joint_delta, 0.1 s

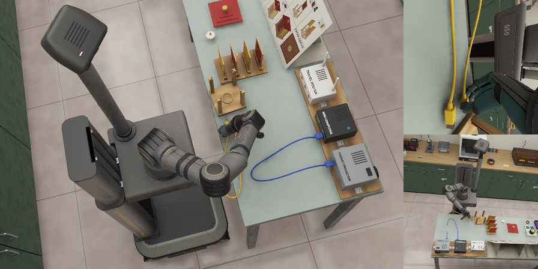R joints 57 67 69 120 142 -67 11, 327 102 18, 10 58 -81, -95 -19 -26, 11, tips 12 26 105, 20 49 105, 5 49 106. Torso joints 584. Base. Camera 193 -569 1705, 1 37 -93, 97 -24 -8

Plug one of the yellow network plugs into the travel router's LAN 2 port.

R497503497497498503500489t501507498i500499500m500499499 B500500500
